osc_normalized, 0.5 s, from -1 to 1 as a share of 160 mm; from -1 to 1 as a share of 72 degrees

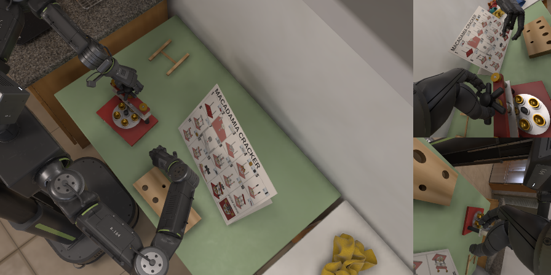R 380 -246 156, 58 41 -71, -66 74 -11, 44, tips 13 11 104, 20 67 106, 5 68 106, -8 34 55, -18 32 50. L 428 1 207, 1 1 -100, -58 81 0, 43, tips 12 -9 105, 18 -64 105, 6 -66 106, -8 -36 47, -18 -35 43. Base. Camera 155 -612 1550, 25 21 -94, 74 -67 4

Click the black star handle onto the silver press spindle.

[-0.003, 0.000, 0.001, 0.000, 0.000, 0.000, -0.10, 0.000, 0.000, 0.000, 0.000, 0.000, 0.000, 0.000, 0.000, 0.000, 0.000, 0.000, 0.000, 0.000, 0.000, 0.000, -0.431, -0.441, -0.010, -0.008, 0.006, -0.007, -0.52, -0.003, 0.041, 0.000, 0.011, -0.080, 0.002, -0.003, -0.067, 0.001, 0.003, 0.005, 0.040, -0.003, 0.012, 0.032, 0.000, 0.000, 0.000]
